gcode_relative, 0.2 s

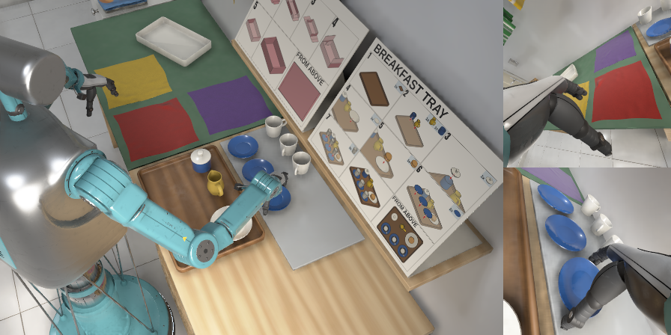R 522 -387 21, 1 0 -100, 98 17 1, 96, tips 15 -19 119, 21 112 121, 4 113 121. L 413 219 201, 0 0 -100, -100 0 0, 96, tips 15 12 123, 21 -106 124, 4 -106 125. Base. Camera -337 -915 1392, 52 37 -77, 57 -82 -1

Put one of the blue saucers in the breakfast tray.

T1 M100 (thumb) 0.0 2.8 1.2
T1 M100 (index) 0.0 -3.0 0.9
T1 M100 (middle) 0.0 -3.9 1.3
